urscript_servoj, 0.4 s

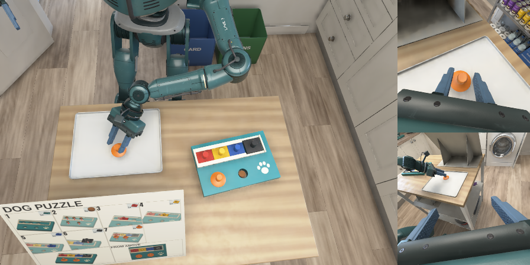R joints -32 42 74 131 -69 88 -31, 288 -392 243, 68 53 -51, 62 -79 0, 110. L joints 76 26 -96 100 -145 51 62, 547 -11 57, 61 -38 -69, -52 -85 0, 40. Torso joints 372. Base. Camera 833 237 876, -41 3 -91, -8 99 7
servoj([-0.5571, 0.7308, 1.2953, 2.2823, -1.2111, 1.5289, -0.5350]) # right
rq_move(0) # right
servoj([1.3312, 0.4584, -1.6791, 1.7465, -2.5226, 0.8935, 1.0787]) # left
rq_move(162) # left
set_torso([0.372])
set_base([0.000, 0.000, 0.0000])

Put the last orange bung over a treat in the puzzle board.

servoj([1.2919, 0.4543, -1.6841, 1.7226, -2.5698, 0.8679, 1.0879]) # left
rq_move(255) # left
set_base([0.000, 0.000, 0.0001])
